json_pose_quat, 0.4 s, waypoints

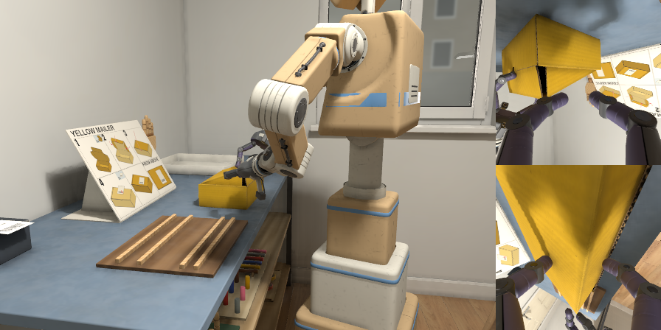R 385 52 105, 25 56 -79, -86 -24 -45, 59, tips 0 -39 146, 0 37 147. L 323 235 124, 82 -47 -34, 49 87 0, 24, tips 0 21 146, 0 -20 146. Base. Camera -266 1194 362, 49 -85 -18, -87 -50 -1
{"right": {"position": [0.385, 0.052, 0.105], "rotation": [0.320, -0.787, 0.524, 0.056], "gripper": 0.059, "thumb": [0.000, -0.039, 0.146], "index": [0.000, 0.037, 0.147]}, "left": {"position": [0.323, 0.235, 0.124], "rotation": [0.555, 0.208, 0.792, -0.148], "gripper": 0.024, "thumb": [0.000, 0.021, 0.146], "index": [0.000, -0.020, 0.146]}, "base": [0.000, 0.000, 0.000]}

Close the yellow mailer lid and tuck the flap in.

{"right": {"position": [0.374, 0.050, 0.082], "rotation": [0.288, -0.788, 0.540, 0.061], "gripper": 0.060, "thumb": [0.000, -0.037, 0.146], "index": [0.000, 0.038, 0.146]}, "left": {"rotation": [0.557, 0.206, 0.792, -0.145], "index": [0.000, -0.020, 0.147]}, "base": [0.001, 0.000, -0.001]}
